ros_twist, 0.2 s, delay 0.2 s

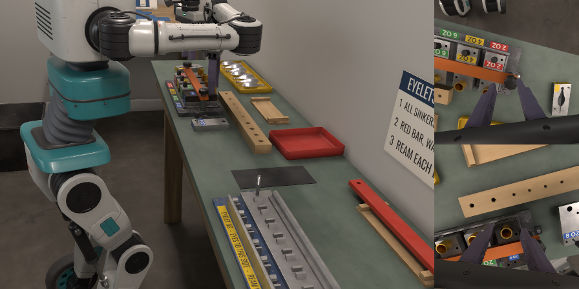R 443 -53 77, 0 0 -100, -66 -75 0, 57. L 484 192 121, 0 0 -100, -6 100 0, 42. Base. Camera -329 -1246 566, 50 74 -44, 84 -53 6

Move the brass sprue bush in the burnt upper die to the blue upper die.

right_twist: {linear: {x: 0.002, y: -0.001, z: -0.005}, angular: {x: 0.00, y: 0.00, z: 0.00}}
right_gripper: {position: 0.057}
left_twist: {linear: {x: 0.000, y: 0.000, z: 0.000}, angular: {x: 0.00, y: 0.00, z: 0.00}}
left_gripper: {position: 0.042}
cmd_vel: {linear: {x: 0.000, y: 0.000}, angular: {z: 0.00}}
